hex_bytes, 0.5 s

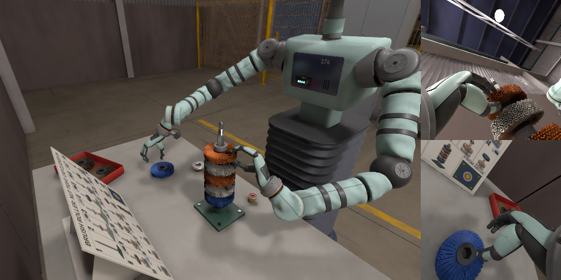R -236 511 806, 1 100 1, -95 1 -30, 47, tips 13 10 104, 20 69 106, 5 68 105. L 70 345 557, -86 0 51, 0 100 0, 17, tips 12 -25 103, 19 -55 105, 5 -55 104. Base. Camera 585, 0 46 89, 100 0 0

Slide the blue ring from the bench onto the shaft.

7FD80487D8008008006C5800800800800800800800800800800800800800800800F70800800800800800800800800800800800800
